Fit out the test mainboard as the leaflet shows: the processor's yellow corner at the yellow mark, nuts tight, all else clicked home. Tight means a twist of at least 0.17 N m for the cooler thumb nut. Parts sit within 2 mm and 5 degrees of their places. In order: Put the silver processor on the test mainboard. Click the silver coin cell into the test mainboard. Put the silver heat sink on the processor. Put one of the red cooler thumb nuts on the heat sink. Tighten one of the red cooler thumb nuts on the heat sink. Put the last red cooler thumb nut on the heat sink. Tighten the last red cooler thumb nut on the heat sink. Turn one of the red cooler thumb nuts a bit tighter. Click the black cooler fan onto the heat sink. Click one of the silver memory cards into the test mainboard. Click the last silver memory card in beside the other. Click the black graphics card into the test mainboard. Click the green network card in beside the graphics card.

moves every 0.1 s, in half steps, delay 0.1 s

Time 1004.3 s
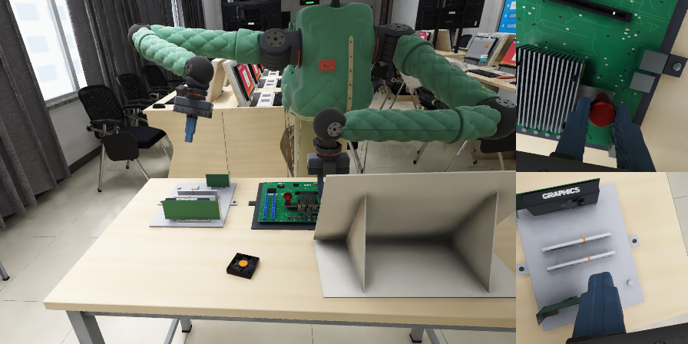C526 R438580483478592467403481513000e381506604 L540616450500600500597500474023e665566471

L501496502500612500500
L501496502500612500500
L501496502500610500500
L501496502500610500500
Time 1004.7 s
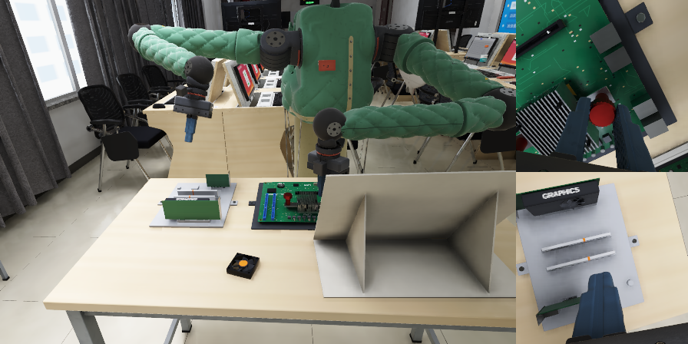C526 R438580483477592467403481513000e381506604 L540616450500600500549500413023e665559469

L501496502500608500500
L501496502500608500500
L501496502500612500500
L501496502500610500500
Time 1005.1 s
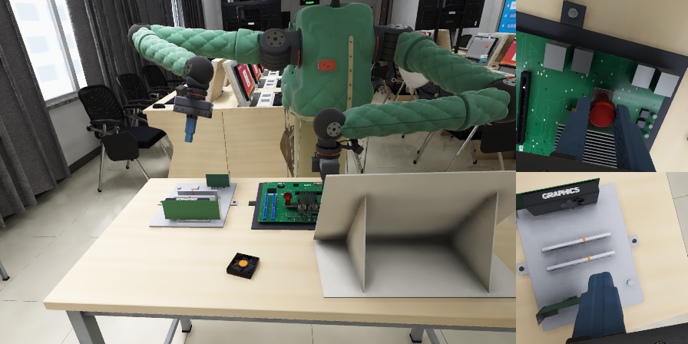C526 R438580483477592467403481513000e381506604 L540616450500600500473500404023e665553468

L501496502500610500500
L501496502500610500500
L501496502500610500500
L501496502500610500500
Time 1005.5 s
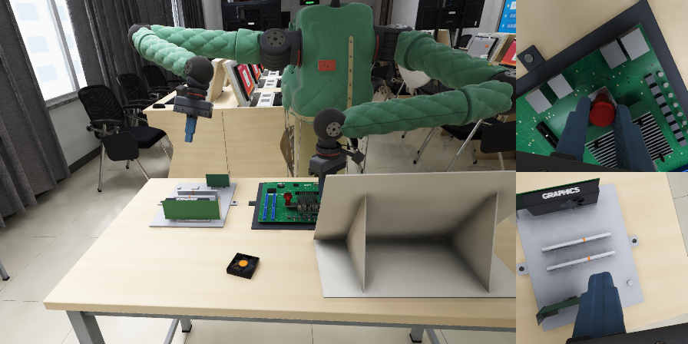C526 R438580483478592467403481513000e381506604 L540616450500600500413500451023e665548467

L503496501500612500500
L503496501500610500500
L501496502500612500500
L501496502500610500500
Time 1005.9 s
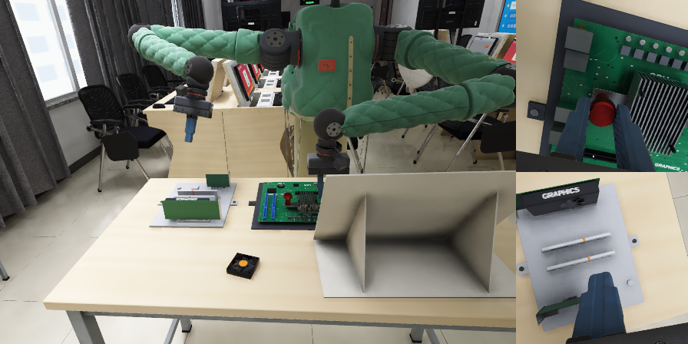C526 R438580483478592467403481513000e381506604 L541616450500600500403500526024e665543466

L501496502500612500500
L501496502500612500500
L501496502500604500500
L501496502500568500500
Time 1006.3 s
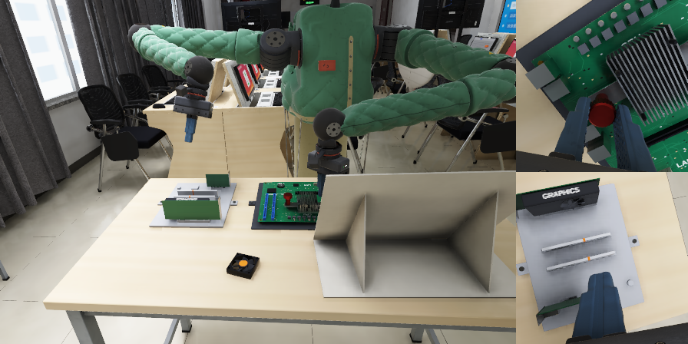C526 R438580483478592467403481513000e381506604 L540616450500600500450500587024e664539465

hold
hold
hold
hold
hold
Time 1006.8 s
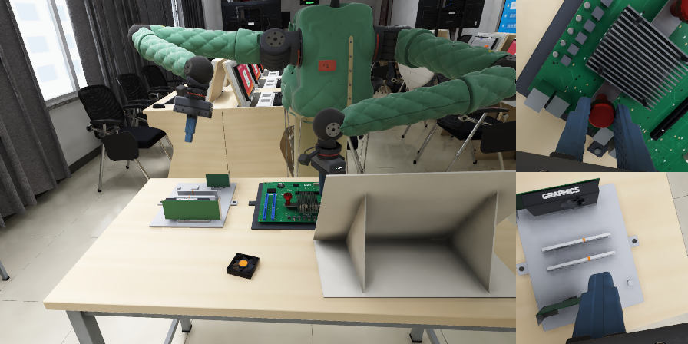C526 R438580483478592467403481513000e381506604 L540616450500600500469500595023e664539465

L504494503
hold
hold
L504494503500502500511
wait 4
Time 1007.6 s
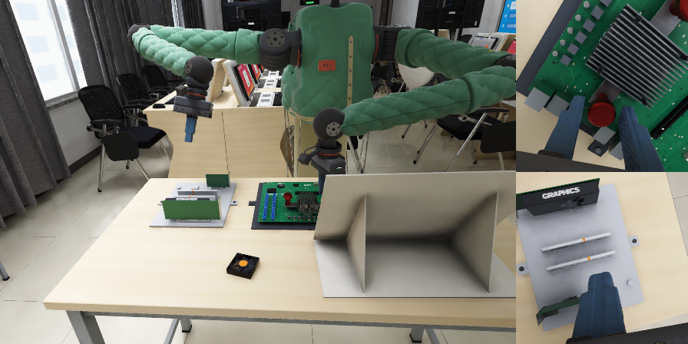C526 R438580483477592467403481513000e381506604 L541616450500600500469500595034e664538465

hold
hold
hold
L501496502498458501500
L501496502498416501500
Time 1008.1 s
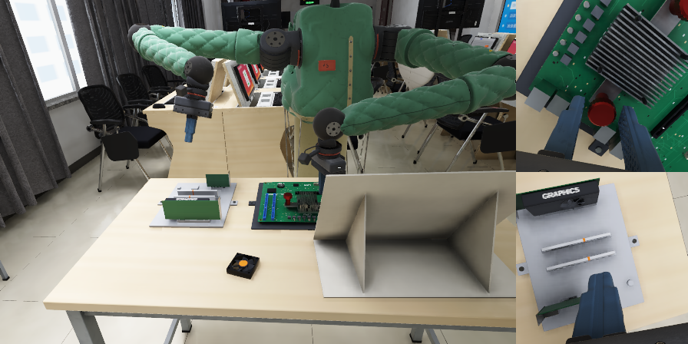C526 R438580483478592467403481513000e381506604 L540616450500600500460500592034e664539465

L504498503500396500500
L504498503500396500500
L501498502500396500500
L501498502500396500500
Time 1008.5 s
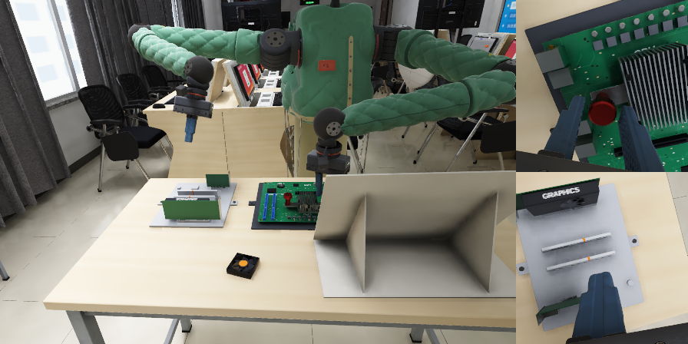C526 R438580483478592467403481513000e381506604 L541616450501600500409500541034e665543466

L501496502500394500500
L501496502498396501500
L502498504498396501500
L504498503500396500500
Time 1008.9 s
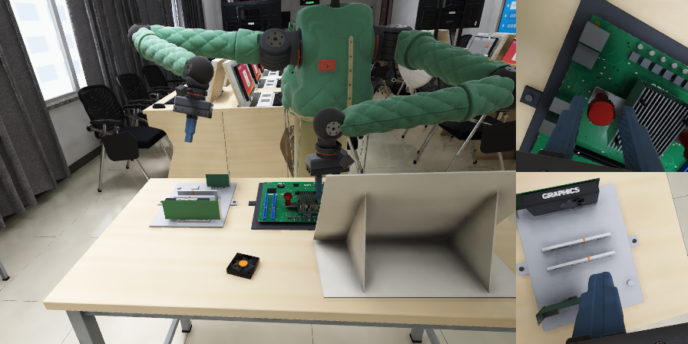C526 R438580483478592467403481513000e381506604 L540616450500600500406500466034e665547467

L503496501500398500500
L501494502498404501500
L495476503498432501500
L486456503499466503500
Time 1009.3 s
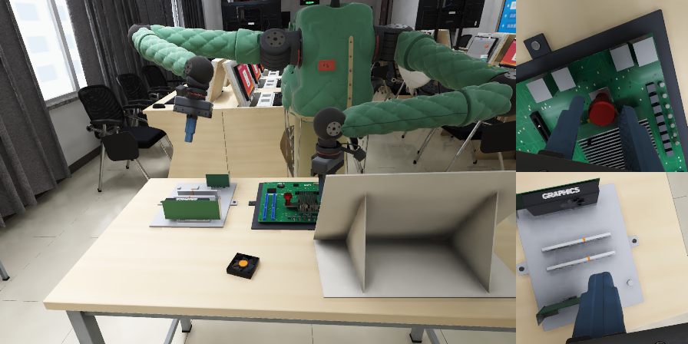C526 R438580483478592467403481513000e381506604 L540614450500600500445500417034e665551467

L469460504497476504500
L458474505496470504500
L450486507496464504500
L447492506497460504500
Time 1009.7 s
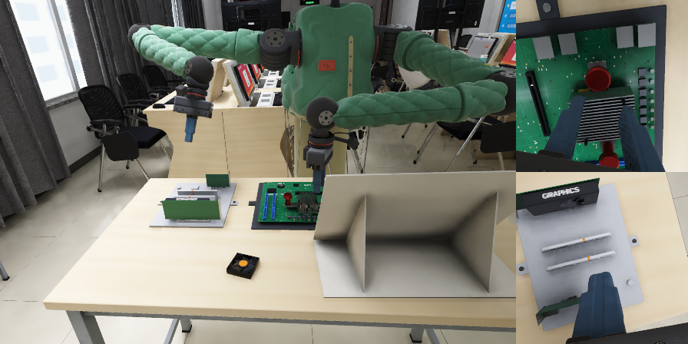C526 R438580483478592467403481513000e381506604 L532609451498600497464497407034e659550466

L447496506499460503500
L447498506501460502500
L448502508503460501500
L451506509504462498500
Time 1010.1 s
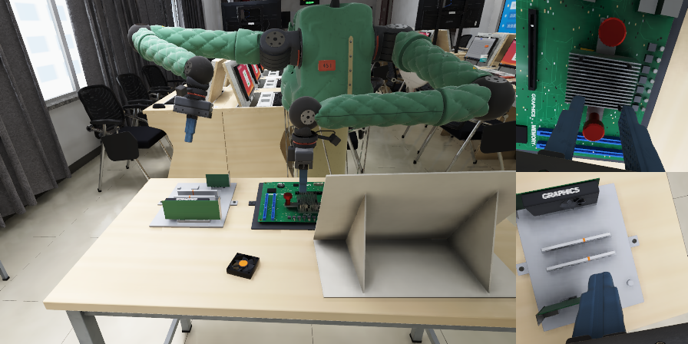C526 R438580483478592467403481513000e381506604 L521609452498600498492497400034e648552465

L453514510504466498500
L461520508504472498500
L479528503502484499500
L493528504
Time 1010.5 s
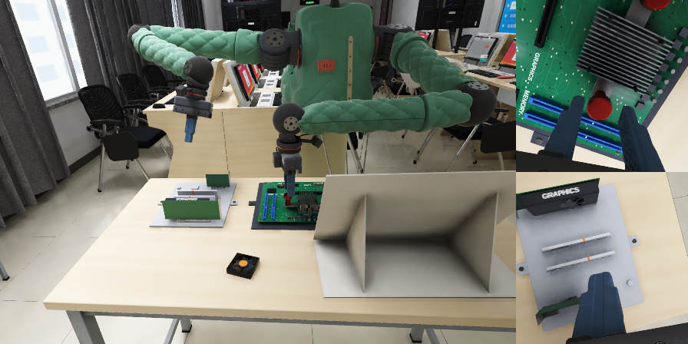C526 R438580483478592467403481513000e381506604 L512614453500600500512500401034e639556465

L503518501
L503506501500500500500
hold
L502498504500500500466
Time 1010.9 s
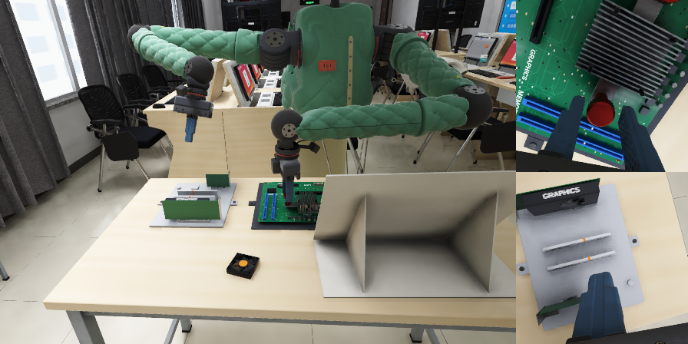C526 R438580483477592467403481513000e381506604 L512616453500600500512500401034e638558466

hold
hold
hold
hold
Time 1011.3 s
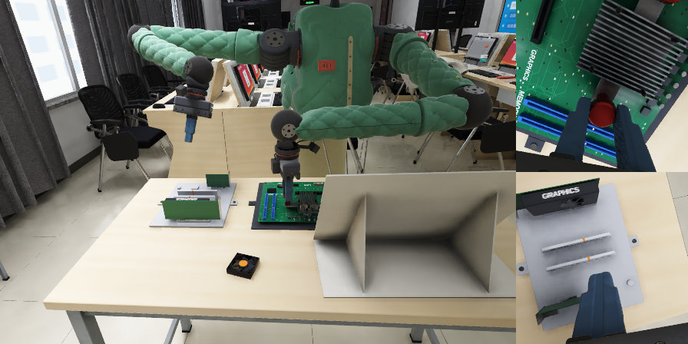C526 R438580483478592467403481513000e380506604 L512617453500600500512500401023e639558466

hold
L503496501500546500500
L503496501498592501500
L503496501498614501500
L503496501498620501500
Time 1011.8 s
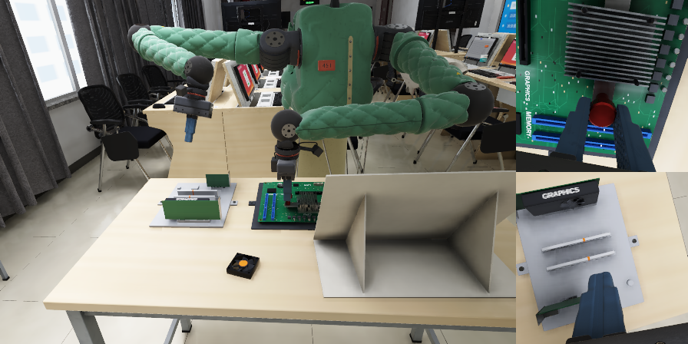C526 R438580483478592467403481513000e380506604 L512617453500600500463500407023e639554465

L502496499498622501500
L502496499498620501500
L502496499498620501500
L502496499498618501500
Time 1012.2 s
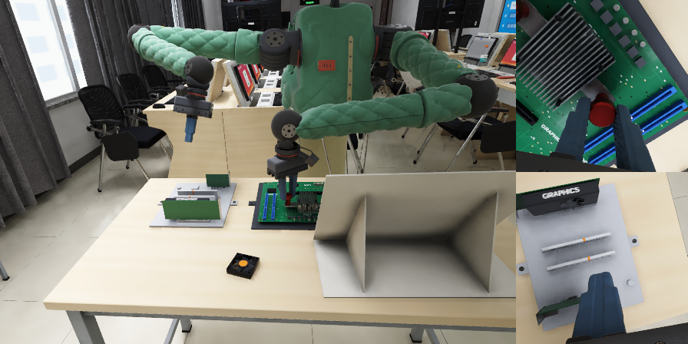C526 R438580483477592467403481513000e380506604 L513617453500600501406500465024e638548464

L500496500498622501500
L501496502498622501500
L501496502498618501500
L502496504500610500500
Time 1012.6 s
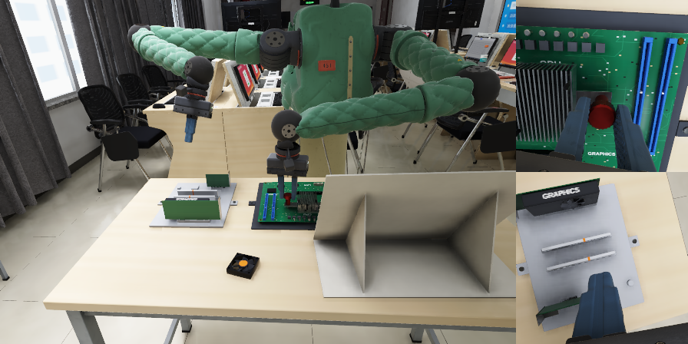C526 R438580483478592467403481513000e381506604 L512617452499600500412499547024e638543463

L502496504499572498500
hold
hold
L501496502500502500500
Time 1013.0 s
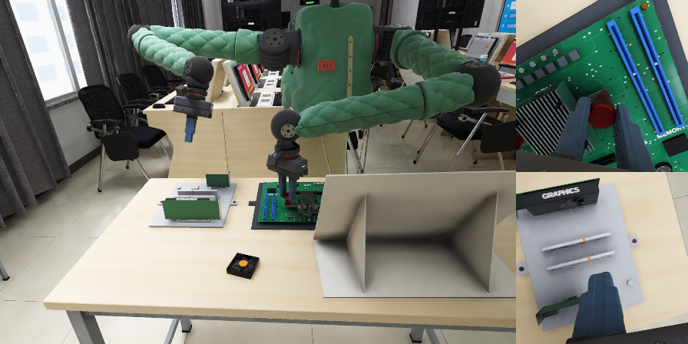C526 R438580483478592467403481513000e381506604 L512617453500600500431500572023e637541463

hold
hold
L501496502500500500511
hold
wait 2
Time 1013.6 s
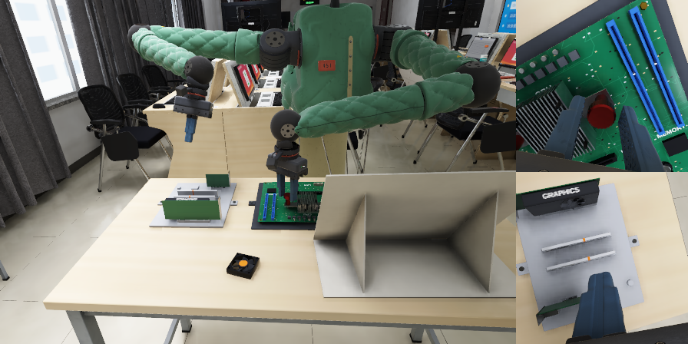C526 R438580483478592467403481513000e381506604 L512617453500600500431500572034e637541463

L504496503
hold
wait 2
L501498502500500500466
hold
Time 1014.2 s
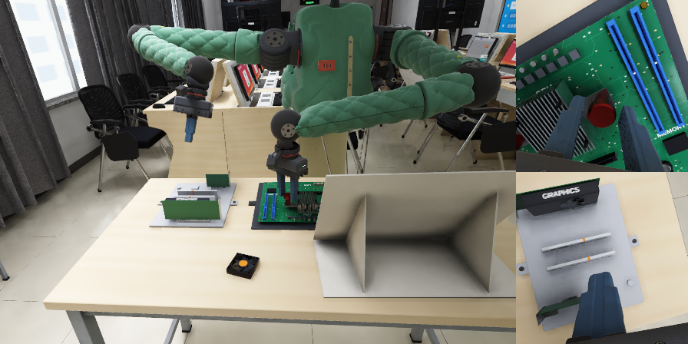C526 R438580483478592467403481513000e381506604 L512616453500600500431500572034e637541463

hold
hold
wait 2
L503496501498506501500
L503496501498514501500
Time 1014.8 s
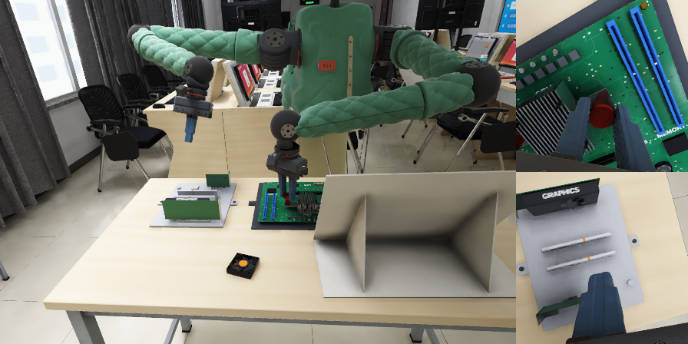C526 R438580483478592467403481513000e381506604 L512617453500600500431500573024e637541463

L503496501500516500500
L504496503500510500500
hold
hold
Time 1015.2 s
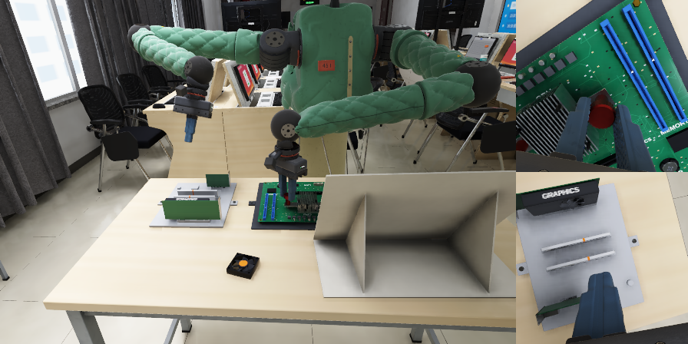C526 R438580483478592467403481513000e380506604 L512617453500600500436500577023e637541463

L504496503500502500511
hold
hold
L501496502
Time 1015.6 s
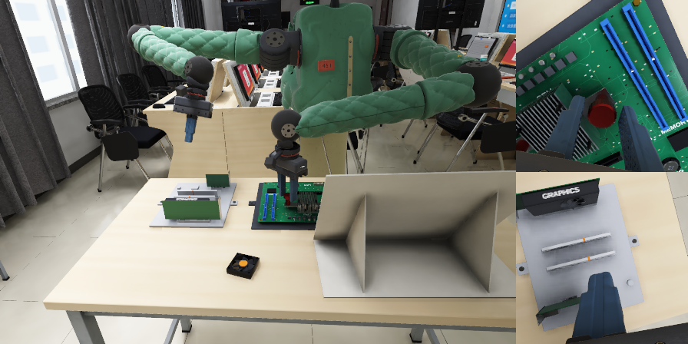C526 R438580483478592467403481513000e381506604 L513616453500600500437500577034e638541463

hold
hold
hold
R515498477501498502500 L504470503
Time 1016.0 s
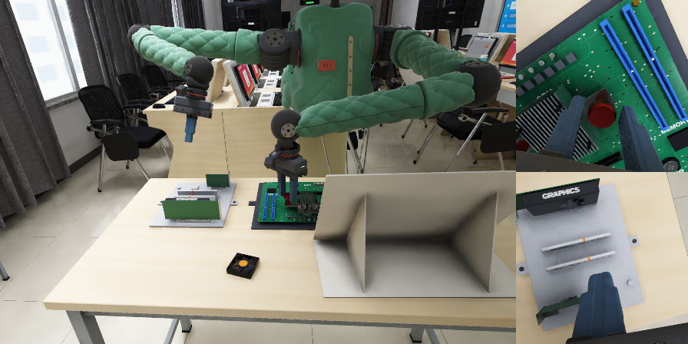C526 R438580483478592467403481513000e381506604 L512616453500600500437500577034e637541463

R529502450503492501500 L507440501496498502500
R539506425506482504500 L521420498487494509500
R541508415509472505540 L538418499478492515500e563468500
R549508409505466506540 L554424500473490522500e582470504
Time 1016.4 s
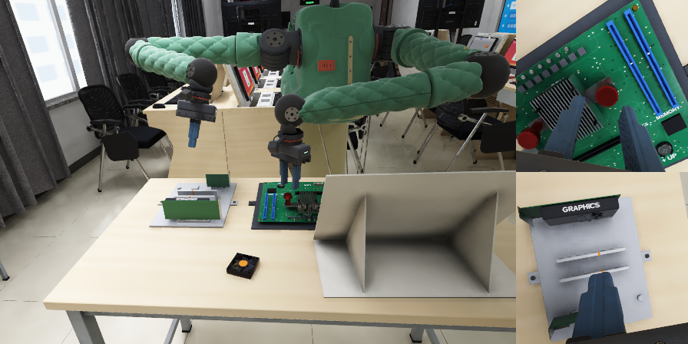C526 R444582469480593469402479500001e380523587 L516603452495599491434503575034e645534462

R550508406502462508540 L564432499469488524500e596474509
R547510410495464509540e522590404 L575448503471486523500e602488517
R546510408494464510534e524574412 L584448503474486524500
R546514408494462510500 L597456506480486519500
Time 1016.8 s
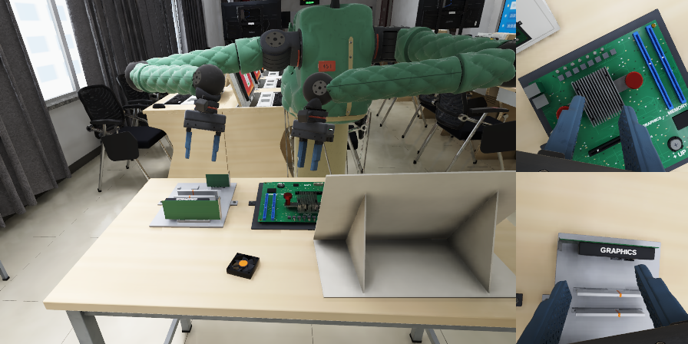C526 R454584449483591463407473475075e383541567 L531591452480593470427506568034e668529466

R546518408495464512500 L606462508487486513500
R545520406497464513500 L611468508494484505500
R545520406497464513500 L614474511500484500500
R543524412502464513500 L613480511504484498500
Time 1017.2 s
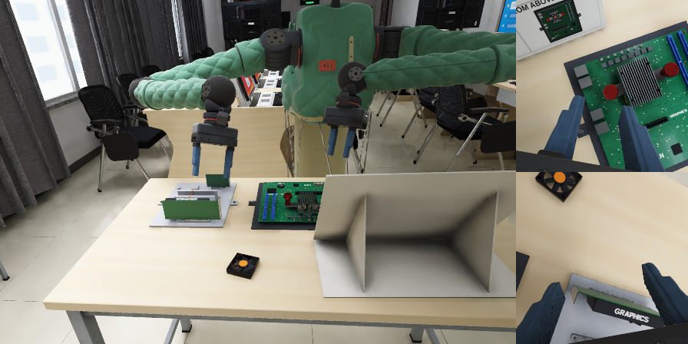C526 R463589429487590458419465452075e391554550 L554584454478590462419505559034e691526473

R541526415504466512500 L615482512504484496500
R542530422512468510500 L620484512505482493500
R539530430519470506500 L619488515507482492500
R533530441524472504500 L618492513505482493500
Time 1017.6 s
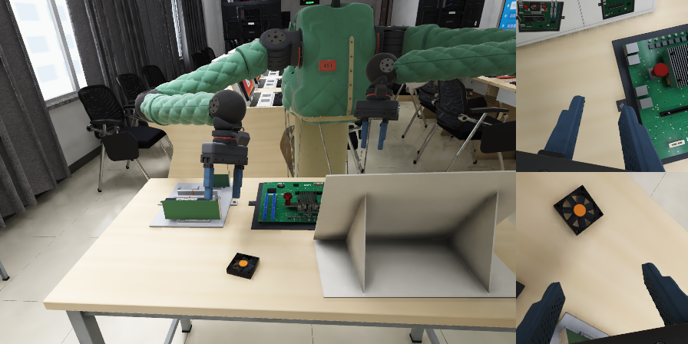C526 R472596413490592463435466432075e401562533 L578582456486592463413506549034e711524484

R531532449526474503500 L617492511504484494500
R528532457528476502500 L613494511500484496500e586494567
R527536460529476499500 L608494511497486499500e585498572
R524540463528476497500 L589496509496490500500e570502566
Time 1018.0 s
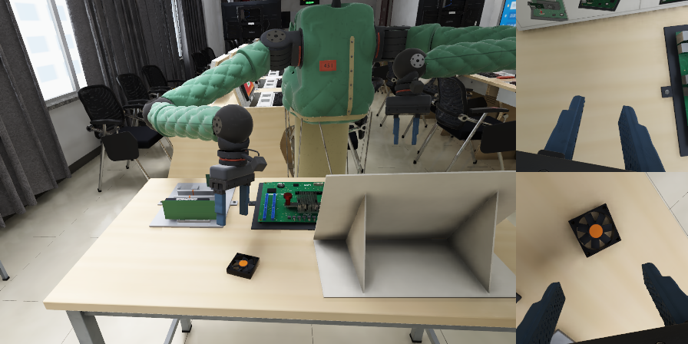C526 R478604402495598481450481416075e412565518 L601581458492592462408508539034e729522499

R521544470527478496500 L568496507
R517552476522482496500 L536500505
R512552479518486496500 L514496502500500500500
R506544490511492499500
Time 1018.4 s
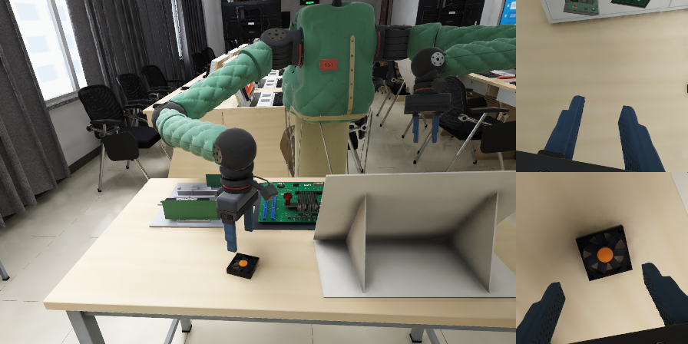C526 R481614397499600497462497408075e421568509 L610581458493592461407508537034e737522506

R504530498504496500500 L499498503
R501510502
hold
R503496501
